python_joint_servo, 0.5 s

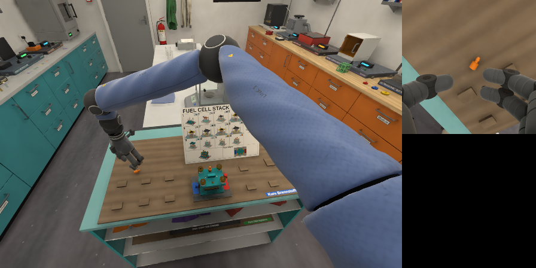R joints 98 -11 -111 81 -69 10 -55, 682 310 90, 1 0 -100, -52 -85 0, 40, tips 0 -34 160, 15 29 160, -15 28 160. Torso joints 771. Base. Head -4 42. Camera 141 -6 753, 74 -5 -67, -6 -100 0
arm.servo_j([1.702, -0.198, -1.938, 1.415, -1.204, 0.172, -0.968])
arm.gripper.move(0.040)
arm.move_thumb(0.000, -0.034, 0.160)
arm.move_index(0.015, 0.029, 0.160)
arm.move_middle(-0.015, 0.028, 0.160)
torso.move(0.771)
base.move(0.000, 0.000, 0.000)
head.move(-0.063, 0.733)

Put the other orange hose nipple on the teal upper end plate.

arm.servo_j([1.670, -0.173, -1.914, 1.428, -1.231, 0.131, -0.763])
arm.gripper.move(0.032)
arm.move_thumb(0.000, -0.028, 0.158)
arm.move_index(0.015, 0.026, 0.159)
arm.move_middle(-0.015, 0.026, 0.159)
head.move(-0.066, 0.733)
